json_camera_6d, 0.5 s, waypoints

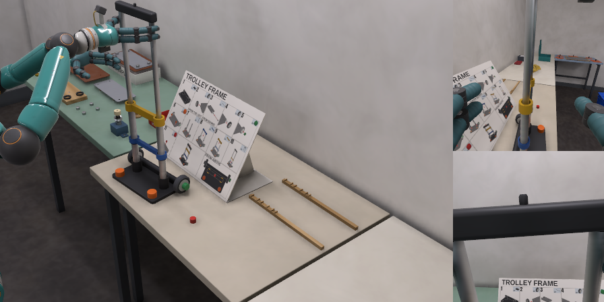R -249 -354 1624, 73 -36 59, 69 38 -62, 126, tips 0 -86 139, 12 83 141, -12 83 141. L -395 -258 1826, 76 41 -51, -65 40 -65, 105, tips 0 62 146, 12 -60 146, -12 -60 146. Base. Camera 1823, -1 -86 -52
{"right": {"position": [-0.249, -0.354, 1.624], "rotation": [0.000, -0.852, -0.524, 0.688, 0.380, -0.618], "gripper": 0.126, "thumb": [0.000, -0.086, 0.139], "index": [0.012, 0.083, 0.141], "middle": [-0.012, 0.083, 0.141]}, "left": {"position": [-0.395, -0.258, 1.826], "rotation": [0.061, -0.821, -0.568, -0.648, 0.400, -0.648], "gripper": 0.105, "thumb": [0.000, 0.062, 0.146], "index": [0.012, -0.060, 0.146], "middle": [-0.012, -0.060, 0.146]}, "base": [0.000, 0.000, 0.000]}

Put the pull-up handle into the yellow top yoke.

{"right": {"position": [-0.249, -0.345, 1.630], "rotation": [0.002, -0.852, -0.523, 0.688, 0.381, -0.617], "gripper": 0.126, "thumb": [0.000, -0.040, 0.151], "index": [0.012, 0.046, 0.151], "middle": [-0.012, 0.050, 0.151]}, "left": {"position": [-0.395, -0.257, 1.827], "rotation": [0.063, -0.821, -0.568, -0.648, 0.399, -0.649], "gripper": 0.105, "thumb": [0.000, 0.062, 0.145], "index": [0.012, -0.060, 0.147], "middle": [-0.012, -0.060, 0.147]}, "base": [0.000, 0.000, 0.000]}
